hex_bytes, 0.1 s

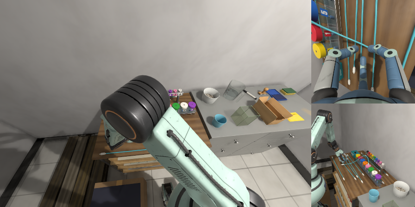R -124 685 318, 23 83 51, -37 56 -74, 27, tips 0 -21 147, 19 11 147, -19 11 146. Base. Head -6 50. Camera 1552, 0 77 64, 100 0 0

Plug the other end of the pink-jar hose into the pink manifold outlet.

80880C8347FA7CE791CF9800800800800800800800800800800800800800800
